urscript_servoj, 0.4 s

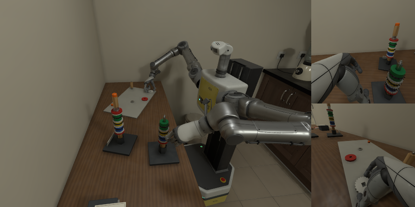R joints 51 116 -78 112 160 -38 -41, 409 -496 19, -14 47 -87, 96 29 0, 33, tips 14 17 125, 16 85 126, 7 47 80, -11 44 71. L joints 88 119 -84 118 -63 43 -148, 479 371 231, 8 -49 -87, -99 -16 0, 32, tips 14 -17 123, 16 -84 124, 7 -47 80, -11 -43 71. Torso joints 563. Base. Camera 690 834 710, -21 -83 -52, -97 23 2
servoj([0.8953, 2.0257, -1.3692, 1.9523, 2.7969, -0.6597, -0.7084]) # right
rq_move(173) # right
set_thumb([0.014, 0.017, 0.125]) # right
set_index([0.016, 0.085, 0.126]) # right
set_middle([0.007, 0.047, 0.080]) # right
set_ring([-0.011, 0.044, 0.071]) # right
servoj([1.5442, 2.0754, -1.4708, 2.0582, -1.1024, 0.7501, -2.5785]) # left
rq_move(177) # left
set_thumb([0.014, -0.017, 0.123]) # left
set_index([0.016, -0.084, 0.124]) # left
set_middle([0.007, -0.047, 0.080]) # left
set_ring([-0.011, -0.043, 0.071]) # left
set_torso([0.563])
set_base([0.000, 0.000, 0.0000])

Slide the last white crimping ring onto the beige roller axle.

rq_move(187) # right
set_thumb([0.014, 0.021, 0.124]) # right
set_index([0.017, 0.080, 0.124]) # right
rq_move(178) # left
set_middle([0.007, -0.047, 0.079]) # left
